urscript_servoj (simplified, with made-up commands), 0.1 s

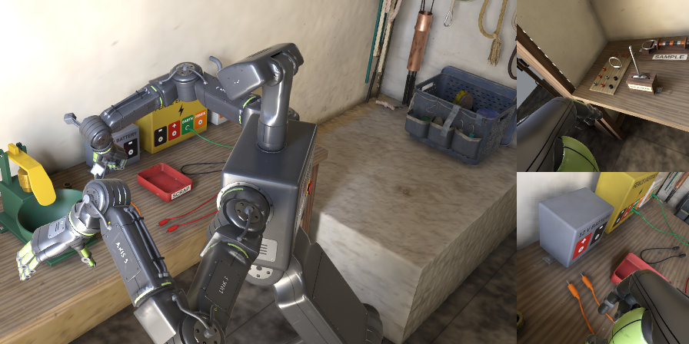R joints 95 28 -108 85 75 -101 167, 543 -227 119, 25 4 -97, -27 -96 -11, 16, tips 15 25 125, 15 68 125, 6 44 74, -10 40 66, -21 39 60. L joints 115 95 -80 131 86 -90 58, 352 372 322, 5 -17 -98, -94 -35 1, 96, tips 15 12 123, 21 -106 124, 4 -106 125, -13 -107 122, -28 -104 102. Torso joints 395. Base. Camera -169 1224 1181, 14 -82 -55, -97 -22 8
right: servoj([1.6543, 0.4943, -1.8849, 1.4786, 1.3144, -1.7558, 2.9072])
right: rq_move(213)
right: set_thumb([0.015, 0.025, 0.125])
right: set_index([0.015, 0.068, 0.125])
right: set_middle([0.006, 0.044, 0.074])
right: set_ring([-0.010, 0.040, 0.066])
right: set_little([-0.021, 0.039, 0.060])
left: servoj([1.9988, 1.6535, -1.3881, 2.2821, 1.4987, -1.5719, 1.0196])
left: rq_move(0)
left: set_thumb([0.015, 0.012, 0.123])
left: set_index([0.021, -0.106, 0.124])
left: set_middle([0.004, -0.106, 0.125])
left: set_ring([-0.013, -0.107, 0.122])
left: set_little([-0.028, -0.104, 0.102])
set_torso([0.395])
set_base([0.000, 0.000, 0.0000])

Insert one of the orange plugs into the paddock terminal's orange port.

right: servoj([1.6477, 0.4924, -1.8884, 1.4656, 1.3151, -1.7646, 2.9217])
right: set_middle([0.006, 0.044, 0.073])
left: servoj([1.9989, 1.6526, -1.3878, 2.2826, 1.4986, -1.5724, 1.0199])
